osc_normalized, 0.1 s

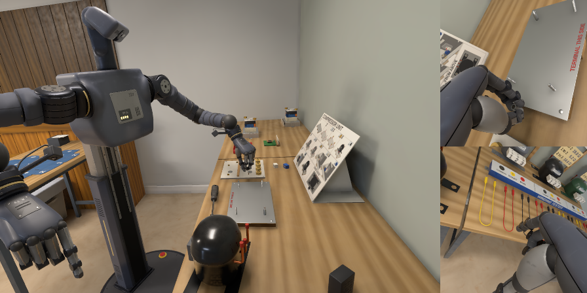R 431 -480 230, 0 0 -100, 100 0 0, 72, tips 15 -12 123, 15 105 124, 6 43 74, -10 40 66, -22 39 60. L 461 286 88, 0 0 -100, -92 40 0, 2, tips 15 -39 124, 24 -54 126, 7 -57 125, -10 -41 60, -21 -40 54. Base. Camera 873 -628 538, -48 82 -32, 88 48 -8

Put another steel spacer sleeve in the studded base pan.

[0.000, 0.000, 0.000, 0.000, 0.000, 0.000, -0.49, 0.000, 0.000, 0.000, 0.000, 0.000, 0.000, 0.000, 0.000, 0.000, 0.000, 0.000, 0.000, 0.000, 0.000, 0.000, 0.041, -0.141, 0.012, 0.000, 0.000, 0.000, 1.00, 0.000, 0.000, 0.000, 0.000, 0.000, 0.000, 0.000, 0.000, 0.000, 0.000, 0.000, 0.000, 0.000, 0.000, 0.000, 0.000, 0.000, 0.000]
